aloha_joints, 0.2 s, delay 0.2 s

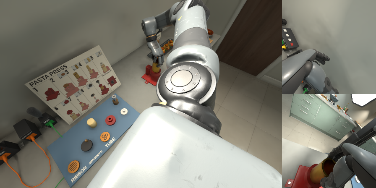R joints 69 89 -120 49 -49 97 -12, 347 -628 166, 1 1 -100, -88 48 0, 47, tips 16 13 123, 26 77 125, 6 76 124, -14 43 56. L joints -18 51 38 127 -87 47 -94, 475 280 495, 50 -87 4, -82 -45 36, 96, tips 17 13 122, 29 -106 124, 6 -107 125, -18 -107 121. Torso joints 755. Base. Head -56 55. Camera 91 -61 678, 32 -47 -82, -83 -56 0
[-0.315, 0.888, 0.661, 2.224, -1.526, 0.821, -1.633, 1.00, 0.017, 0.013, 0.122, 0.029, -0.106, 0.124, 0.006, -0.107, 0.125, -0.018, -0.107, 0.121, 1.212, 1.547, -2.096, 0.853, -0.850, 1.684, -0.216, 0.49, 0.016, 0.013, 0.123, 0.026, 0.077, 0.125, 0.006, 0.076, 0.124, -0.014, 0.043, 0.056, 0.755, 0.000, 0.000, 0.000, -0.978, 0.964]

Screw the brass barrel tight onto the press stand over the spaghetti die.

[-0.316, 0.886, 0.661, 2.223, -1.524, 0.821, -1.636, 1.00, 0.017, 0.013, 0.122, 0.029, -0.106, 0.124, 0.006, -0.107, 0.125, -0.018, -0.107, 0.121, 1.013, 1.607, -2.049, 0.802, -0.317, 1.620, 0.340, 0.33, 0.017, 0.031, 0.121, 0.026, 0.069, 0.124, 0.006, 0.068, 0.122, -0.013, 0.043, 0.057, 0.755, 0.000, 0.000, 0.000, -0.976, 0.963]
